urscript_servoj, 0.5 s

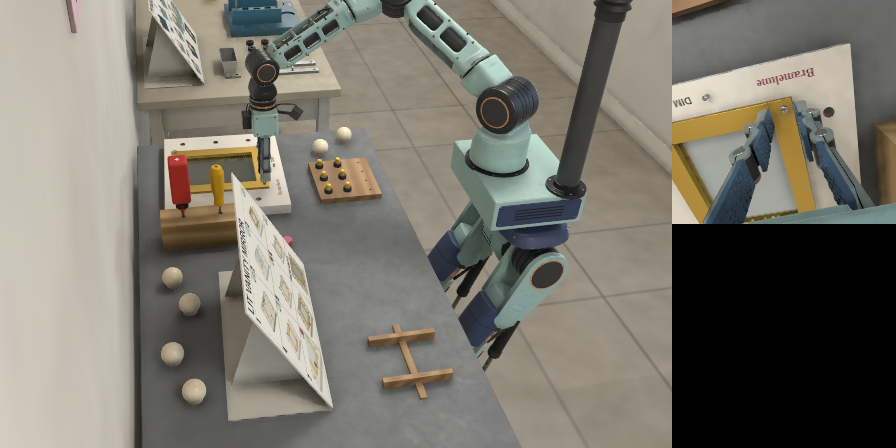R joints 54 57 52 87 -49 61 9, 553 -212 78, 0 -1 -100, -1 100 -1, 28. Torso joints 374. Base. Camera 754 1397 1109, -19 -78 -59, -98 21 3
servoj([0.9465, 0.9952, 0.9081, 1.5112, -0.8631, 1.0651, 0.1653])
rq_move(204)
set_torso([0.374])
set_base([0.000, 0.000, 0.0000])

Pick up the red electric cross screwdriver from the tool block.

servoj([0.9833, 0.8680, 1.0097, 1.4417, -0.7541, 1.2442, 0.0976])
rq_move(127)
